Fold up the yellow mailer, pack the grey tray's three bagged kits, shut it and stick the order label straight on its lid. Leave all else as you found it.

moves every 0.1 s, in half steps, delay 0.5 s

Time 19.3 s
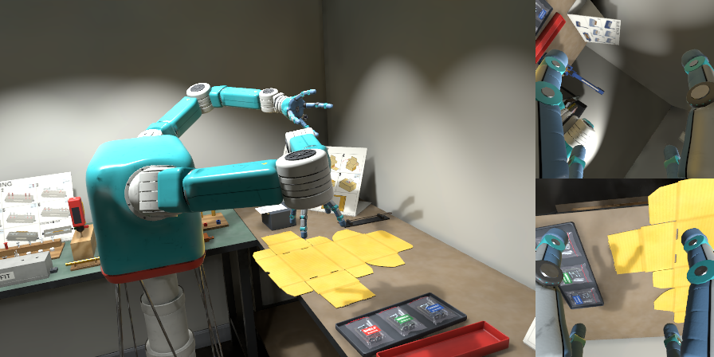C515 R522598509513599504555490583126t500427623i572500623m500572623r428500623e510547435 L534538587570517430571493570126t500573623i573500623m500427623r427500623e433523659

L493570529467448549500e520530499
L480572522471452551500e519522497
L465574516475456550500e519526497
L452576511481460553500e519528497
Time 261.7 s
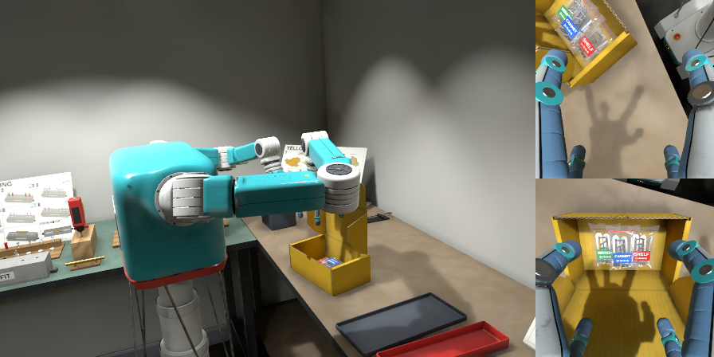C515 R529602547504600503527496596097t500445623i555500623m500556623r445500623e531560476 L508614589523591464420497441126t500573623i573500623m500427623r427500623e447584659

R548456547507500488500t500508500i495500500m500495500r505500500 L577518518474478494500
R554474548506500490500t500512500i495500500m500495500r505500500 L577516518474480496500
R537488530505500493500t500503500i494500499m500494499r506500499 L575516500473480498500
Rt500512497i479500493m500478493r522500493 L571516475473480498500
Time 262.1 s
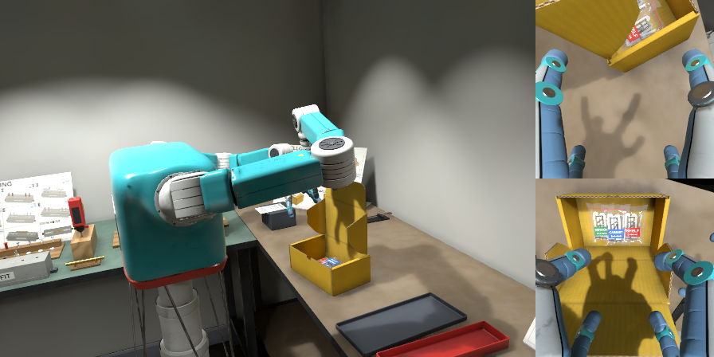C515 R530584553513599508527489596078t500452623i541500623m500543623r458500623e529547481 L526618596534582454431488429126t500573623i573500623m500427623r427500623e447591657

Rt500503500i498500500m500498500r502500500 L551510443473482498500
Rt500513497i489500496m500488496r512500496 L531506428474484496500
Rt500499501i510500503m500509503r490500503 L513502451484490498500
Rm500508502
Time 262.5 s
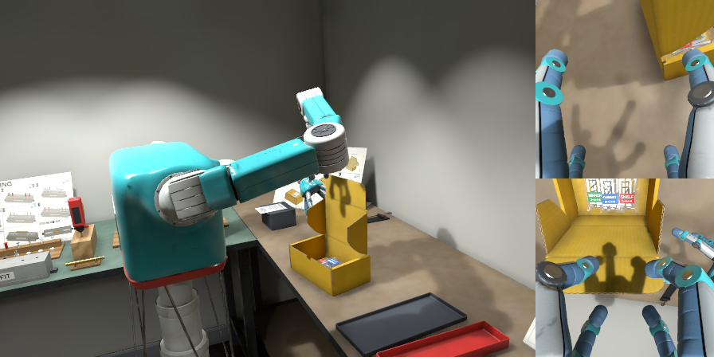C515 R541576563520597511526483595057t500464623i533500623m500534623r466500623e527544488 L543622599544570444442475423126t500573623i573500623m500427623r427500623e452597649

hold
hold
hold
hold
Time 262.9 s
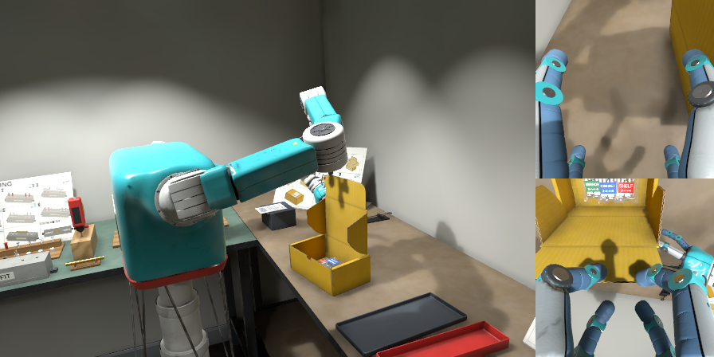C515 R542576563521597512526482595036t500473622i522500620m500522621r478500621e527544488 L553625588552558437451460423126t500573623i573500623m500427623r427500623e456602640

L496496499
hold
L496496499
hold
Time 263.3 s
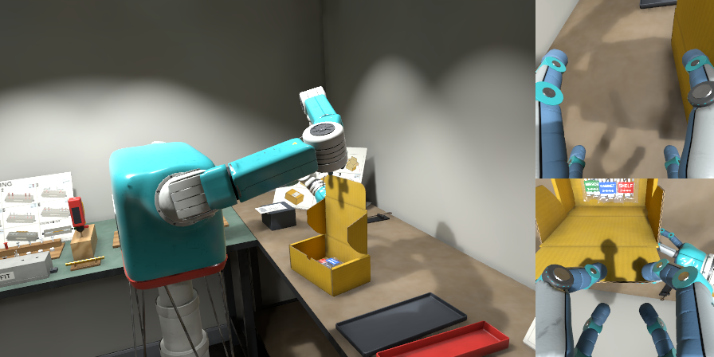C515 R542576563521597512526482595050t500468623i531500623m500531623r468500623e527544488 L553625587552558437451460423126t500573623i573500623m500427623r427500623e456602640

hold
R496518499493500512500t500504500i495500500m500496500r505500500
R496542499487500523500t500512500i488500500m500488500r513500500
R498558499488500519500t500512500i488500500m500488500
R500556500t500512500i487500500m500488500r513500500
R499556497t500512500i487500499m500488500r512500500
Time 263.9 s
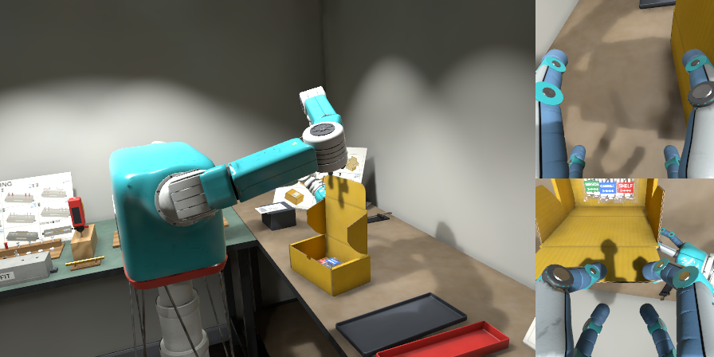C515 R542576563521597512526482595050t500468623i531500623m500532623r468500623e527544488 L553625587552558437451460423126t500573623i573500623m500427623r427500623e456602640

Rt500508500i494500499m500490501r510500501
Rt500505500i494500500m500494503r503500503
Rt500503500i496500500m500503504 L497502497500502500500
R499508497499500502500t500502499i499500499r497500501 Lt500504499
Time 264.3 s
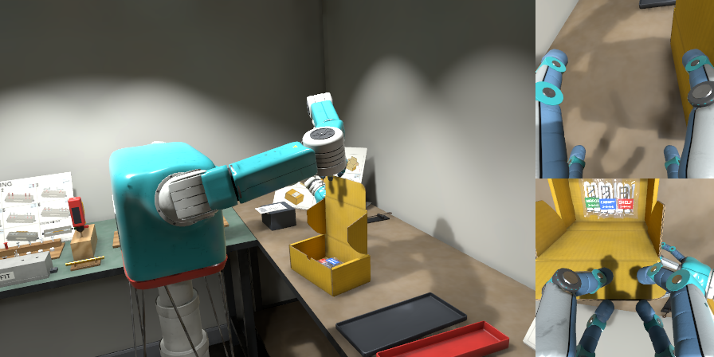C515 R541581563511599507527490596030t500479623i521500624m500522622r478500622e527548491 L553624587552558437451460422126t500573623i573500623m500427623r427500623e456602640

Rt500510494i487500492m500490493r511500493 Lt500501500
Rt500511493i484500490m500485490r516500490
Rt500508496i489500494m500489494r511500494
Rt500509495i487500492m500487492r514500492
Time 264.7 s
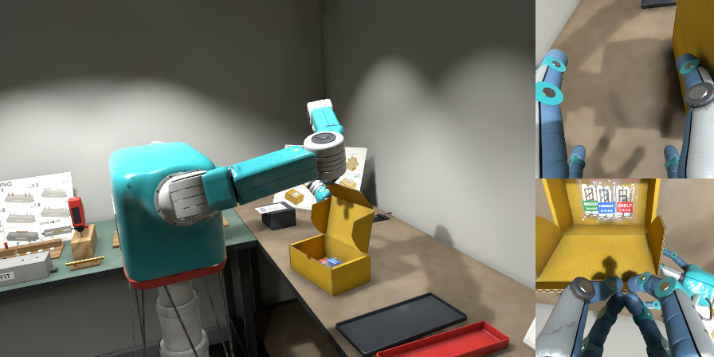C515 R542588563510599505527492596009t500488624i513500624m500510623r490500622e527551491 L553625587552558437452459423126t500571624i573500623m500427623r427500623e456602640

Rt500512493i483500489m500483489r518500489 L498496499
R496496499
Rt500511493i484500490m500484490r517500489
Ri485500490m500485490
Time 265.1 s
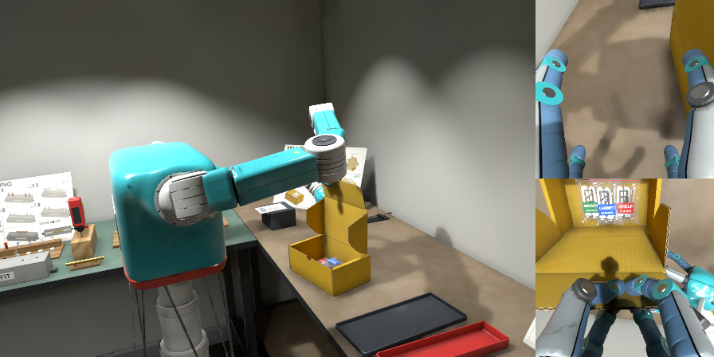C515 R542589563509599506527492596004t500492622i509500621m500509621r491500621e527551491 L553625587552557437451459423126t500573623i573500623m500427623r427500623e455602641

R497498497501500498500t500509494i486500491m500487491r515500491
R490500494508500486500t500508495i488500493m500488493r513500492
R482502491515500474500t500507496i490500494m500490494r512500493e510498454
R479502487520500467500t500506497i491500495m500491495r510500494
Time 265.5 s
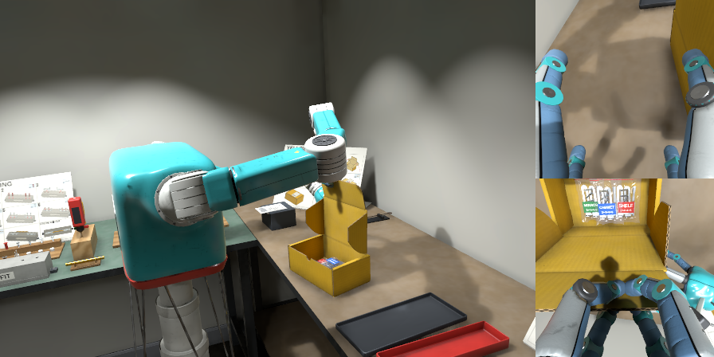C515 R541588563510599506527492596003t500492622i508500621m500508621r491500621e527551491 L553625587552557437451459423126t500573623i573500623m500427623r427500623e455602641

R479504487520500467500m500492496 L499496493501500498500
R478506489518500466500t500505497i492500496r509500495 L510496465505506493500e515492484
R478508489518500466500i493500496 L515494437507510492500
R481510488520500467500i492500496 L501496438500504500500
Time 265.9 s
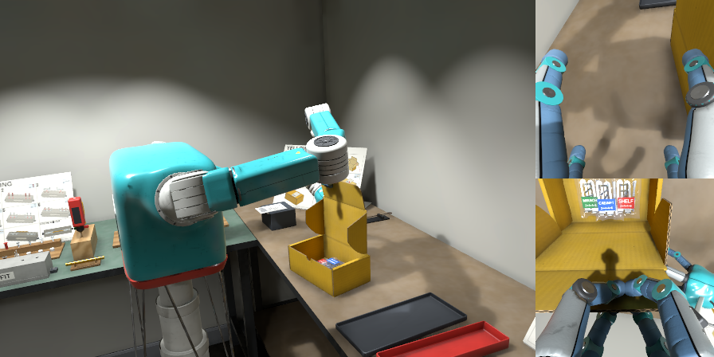C515 R540589562520597511526484595003t500492622i508500621m500508621r491500621e528551486 L553625587552557437451459423126t500573623i573500623m500427623r427500623e455602640

R480514490520500467500t500507497i491500495m500490495r511500494 L484500455493494508500
R480516490518502466500t500507496i489500494m499489493r512500493 L483500478
R482518491518500466500m499488492r513500492 L491498490499498504500
R484522491518500466500t500507496 L497498497499500502500
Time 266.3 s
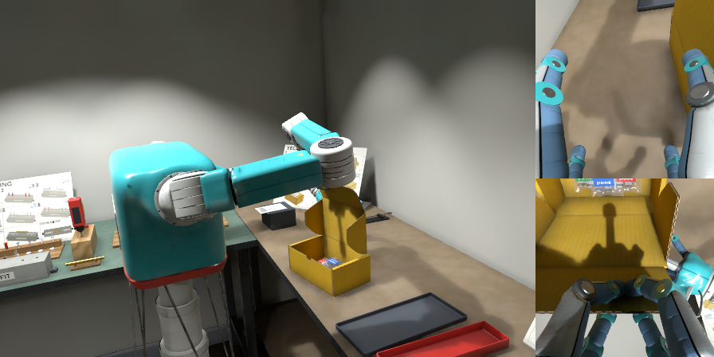C515 R536590560544587524519465592004t500492622i508500621m500509621r491500621e530552478 L555624580552557437447464424126t500573623i573500623m500427623r427500623e459601637

R484524491518500466500m499488493 Lt500504498
R484524491518500466500 Lt500505498
R486526492518502466500 Lt500505498
R488530493520502467500 Lt500505498
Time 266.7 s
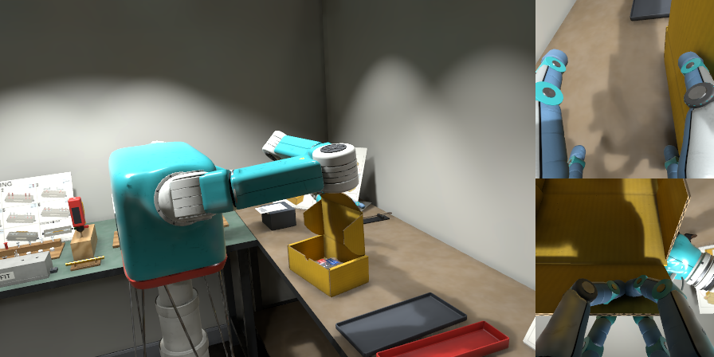C515 R532592558563569536508448585003t500493621i508500621m500509621r491500621e531555475 L553624574552557436451459423126t500570624i573500623m500427623r427500623e459602636

R488530493518500466500
R488532493518500466500e495540524 Lt500505498
R488534493518502466500
R490538494518502466500
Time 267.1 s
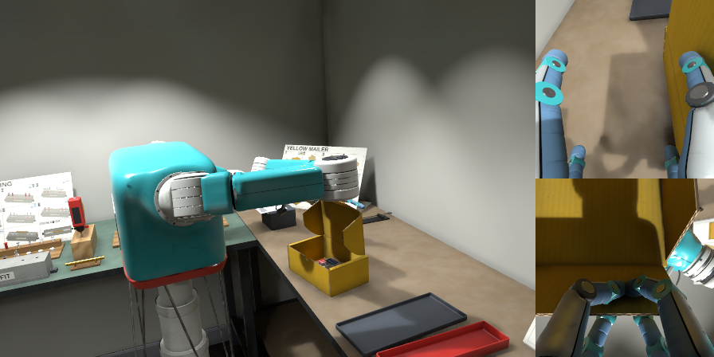C515 R529596556578545544493437577003t500493621i508500621m500509621r491500621e531562476 L553625574551557436451459423126t500571624i573500623m500427623r427500623e459602636

R491542494518502466500e485564520
R493550495518502466500e480584507 Lt500499500
R493554495515502467500m499489494e476592495 Lt500497501
R495538496507500481500t500509494i487500492m500488493e483560493
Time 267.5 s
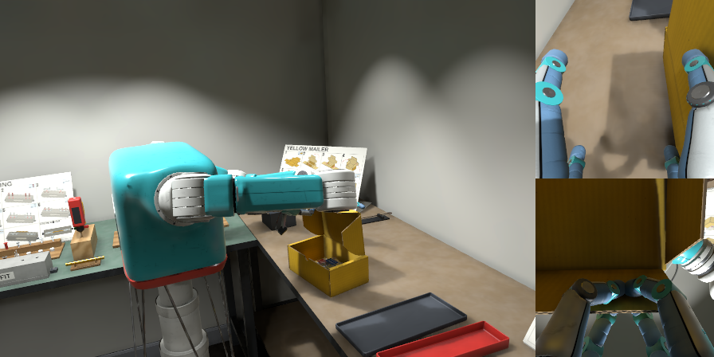C515 R526602555586517548476430567003t500492622i508500621m500509621r491500621e530571481 L553625574551557436451459423126t500574623i573500623m500427623r427500623e459602636

R499520497
R502512501497502501500
hold
hold
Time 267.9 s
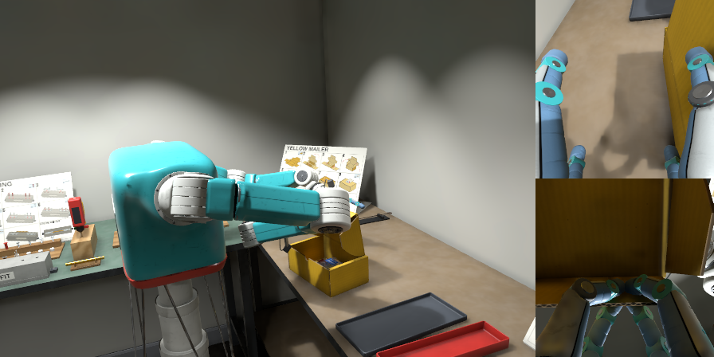C515 R524610554587488548458429557005t500490623i510500622m500509621r491500621e526587483 L553624574551557436451459423126t500574622i573500623m500427623r427500623e459602636

hold
hold
L502500501
hold
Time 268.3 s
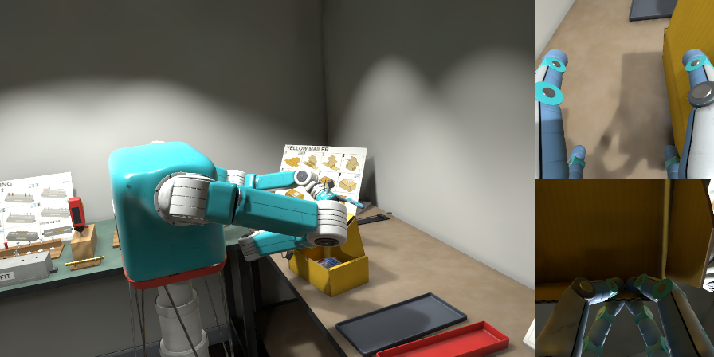C515 R524611553586483548455429555006t500490623i510500623m500509621r491500621e525589483 L553624574551557436451459423126t500573623i573500623m500427623r427500623e459602636

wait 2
Rt500496499i503500500m500493496r508500496
Rt500496500
Rt500490504i506500502
Rt500489503i507500502 L500498500
Rt500489503i507500502
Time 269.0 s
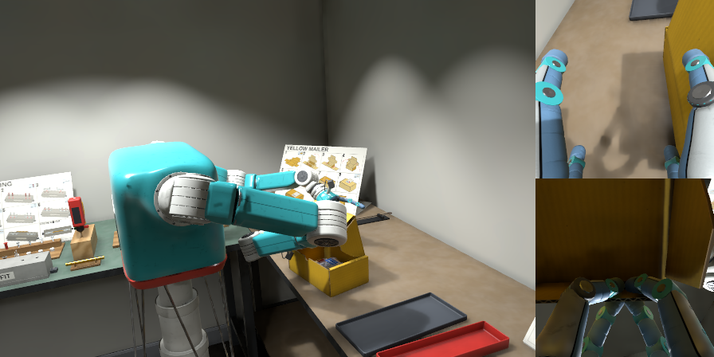C515 R524611553586483548455429555006t500490623i510500623m500509621r491500621e525589483 L553625574551557436451459423126t500573623i573500623m500427623r427500623e459602636

Rt500489502i507500502m500495497
R503500499t500489502i506500502m500495497
Rt500489501i506500501
Rt500489501i505500501
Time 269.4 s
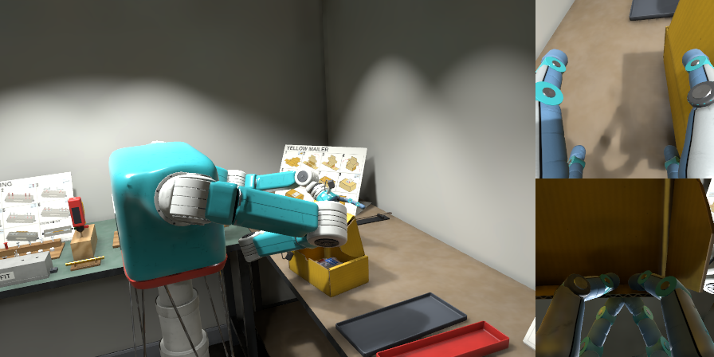C515 R524612554586485548456429555015t500480626i516500624m500508620r492500621e525590483 L553625574551557436451459423126t500573623i573500623m500427623r427500623e459602636

Rt500489500i505500500
Rt500489500i505500501
Rt500489499i505500500
Rt500489499i505500501
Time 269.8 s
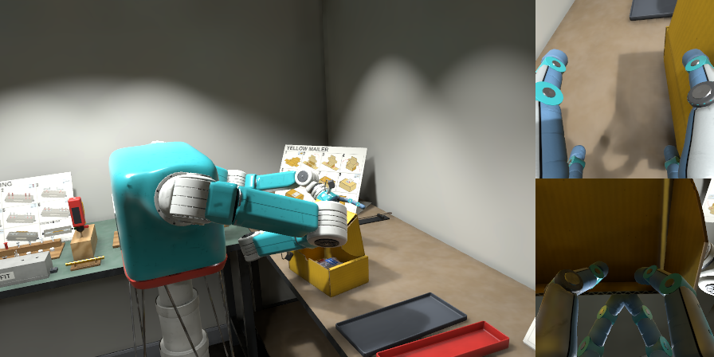C515 R524612554586485548457429556028t500466628i524500627m500507620r493500620e525590483 L553625574551557436451459423126t500573623i573500623m500427623r427500623e459602636

Rt500489499i505500500
Rt500489498i505500500
Rt500489498i504500500
Rt500489497i505500500
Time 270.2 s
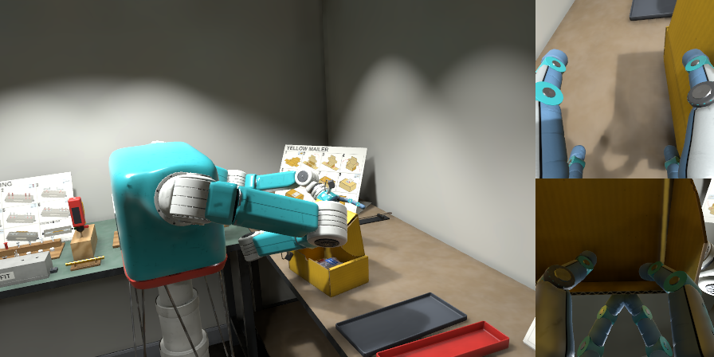C515 R524612554586485548457429556042t500452628i530500627m500507620r493500620e525590483 L553625574551557436451459423126t500573623i573500623m500427623r427500623e459602636

Rt500491498i505500500
R500500500497502501500t500492498i505500500 L497496497501502498500
R495502496492502510500t500494498i505500500e498510488 L489494489505510493500
R490506494488502519500i505500500 L482492480510516487500
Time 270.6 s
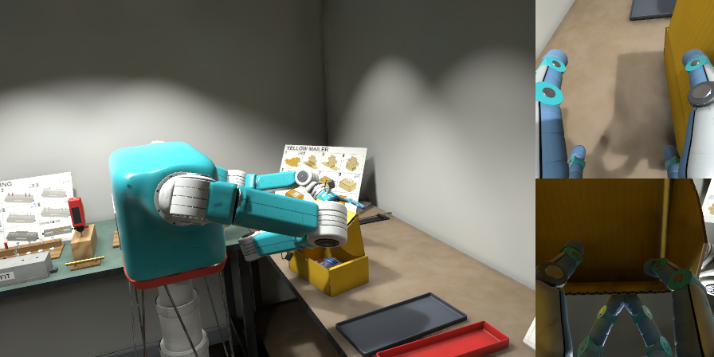C515 R524612554586485548457429556055t500438626i535500627m500507620r493500620e525590483 L553625574551557436451459423126t500573623i573500623m500427623r427500623e459602636

R489510491483502526500i504500499 L482494480512516486500
R488510493481502531500i504500499 L485496483511514489500
R488512493480502533500i504500499 L489496489508514490500
R488514493482500534500i505500499 L491496490509514489500t500503499
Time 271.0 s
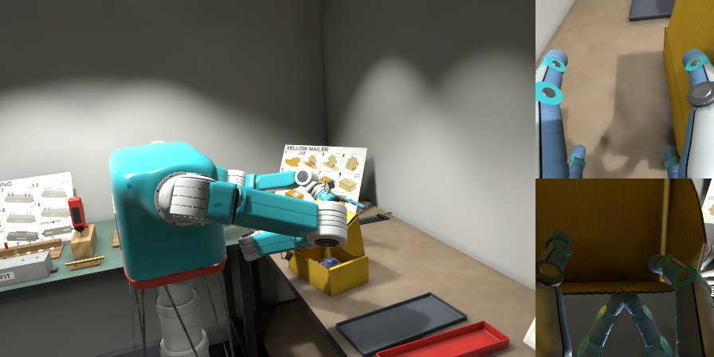C515 R523613553587489548459429557066t500427623i540500627m500507620r493500620e525590482 L552624573551557435448461424126t500573623i573500623m500427623r427500623e459602636

R490516494483500532500i505500499e503496488 L489496489509514489500
R490516494481500531500i506500499 L489498491509514489500t500504499
R490516494481500531500i506500499 L489498491509514489500
R490516494483500532500i506500499 L489498491509512489500
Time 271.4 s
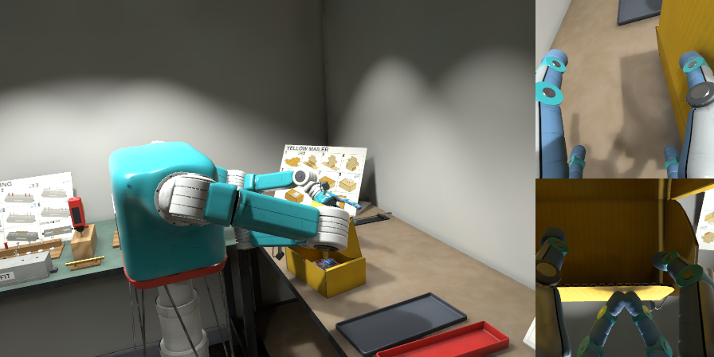C515 R521616552587514547475430567068t500426622i545500627m500506620r493500620e525591478 L550623570549557434437471428126t500571624i573500623m500427623r427500623e458602636

R493512495484500530500i506500499 L489498491508512490500t500505498
R494510498484500528500i505500499 L488498493506512490500
R494512498487500527500i505500499e501494496 L488498493506512490500t500506497
R494512498489500522500i505500499 L488500493508512490500
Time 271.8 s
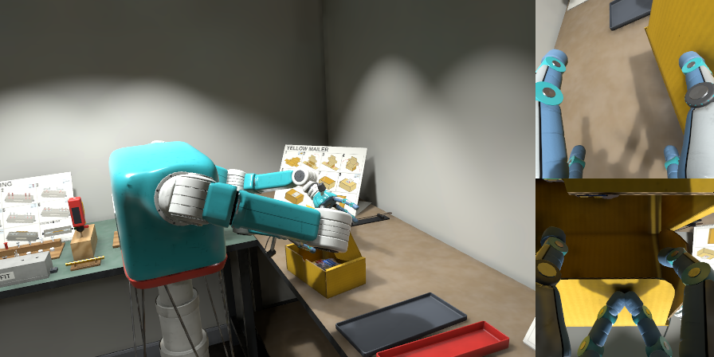C515 R518620550580541543492436576068t500426622i551500625m500507620r494500620e525591476 L548623568548557433429481432126t500571624i573500623m500427623r427500623e458602636

R494516498491500518500i504500499 L489500491508514490500t500506497
R494522498492500514500t500495498 L486502492509514489500t500507497
R496526499496500509500t500494497 L484502491510516485500t500507497
R495530496t500494497i503500499 L482502491513518484500t500508497
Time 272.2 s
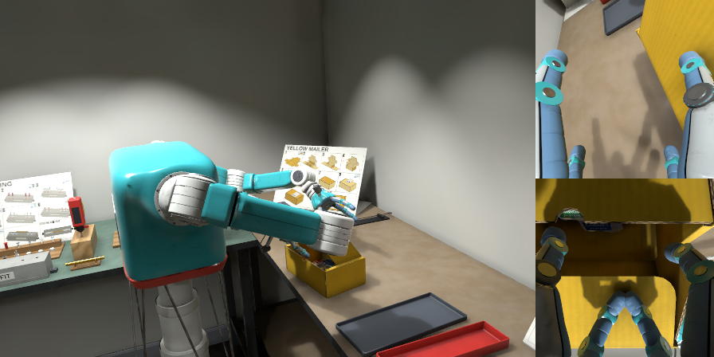C515 R516624549569562538505444583067t500426623i557500624m500506619r494500620e526591474 L547622567547557433423490437126t500571624i573500623m500427623r427500623e458602637

R495538491t500501500i507500499 L480504490513520484500
R496544488i507500499 L480508490513520484500t500511496
R502540486t500504502i507500500 L485510494511514489500t500513495
Ri507500500 Lt500515494
